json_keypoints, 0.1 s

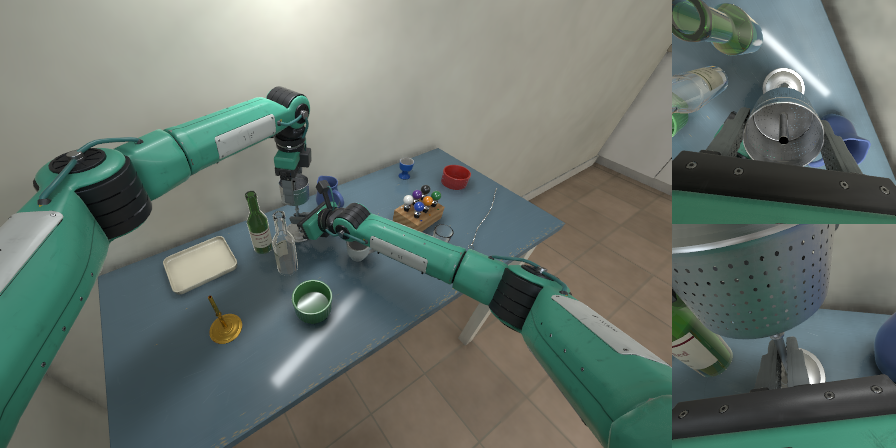R 771 58 48, 59 68 -44, 76 -65 1, 7. L 766 54 158, 1 3 -100, 97 -24 0, 74. Base. Camera 139 -6 629, 72 -5 -69, -8 -100 0
{"right": {"points": [700.6, -23.9, 101.1, 760.7, 66.5, 48.2, 781.4, 48.8, 48.5]}, "left": {"points": [764.3, 49.7, 278.4, 811.5, 42.6, 158.6, 720.0, 65.2, 158.3]}, "base": [0.0, 0.0, 0.000]}

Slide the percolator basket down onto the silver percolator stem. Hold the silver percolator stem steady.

{"right": {"points": [700.6, -23.8, 101.1, 763.6, 64.1, 48.2, 778.8, 51.1, 48.5]}, "left": {"points": [763.7, 49.6, 258.2, 806.1, 43.5, 138.5, 724.4, 63.8, 138.1]}}
